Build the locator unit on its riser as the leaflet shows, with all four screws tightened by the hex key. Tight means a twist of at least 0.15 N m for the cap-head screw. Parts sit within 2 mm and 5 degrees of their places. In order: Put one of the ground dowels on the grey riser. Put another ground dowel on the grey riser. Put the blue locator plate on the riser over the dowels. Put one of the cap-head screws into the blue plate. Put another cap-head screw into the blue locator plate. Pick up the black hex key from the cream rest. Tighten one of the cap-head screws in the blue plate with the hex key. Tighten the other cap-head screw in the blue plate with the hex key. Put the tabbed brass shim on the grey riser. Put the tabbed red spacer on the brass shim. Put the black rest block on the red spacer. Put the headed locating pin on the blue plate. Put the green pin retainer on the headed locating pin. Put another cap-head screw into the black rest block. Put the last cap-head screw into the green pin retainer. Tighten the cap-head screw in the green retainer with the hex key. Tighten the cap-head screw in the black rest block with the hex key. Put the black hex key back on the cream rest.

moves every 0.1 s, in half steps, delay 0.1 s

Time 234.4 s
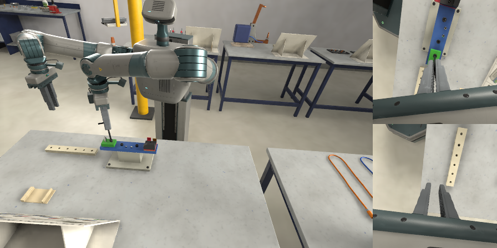C537 R356633446500600500496500400021e312579518 L427635416500600500544500410005e508552396

L504498500500360500500
L504498500500360500500
L504498500500360500500e491452530
L504498500500364500500
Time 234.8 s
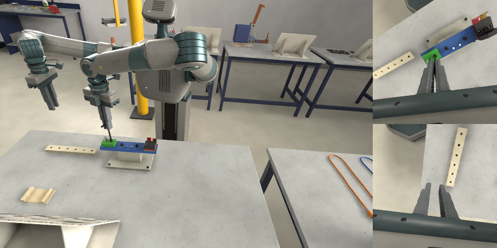C537 R356633446500600500496500400021e312579518 L427635415500600500596500470005e507544400

L504496500498388501500
L503498501498418501500
L503500501501452502500
L503502501501478502500
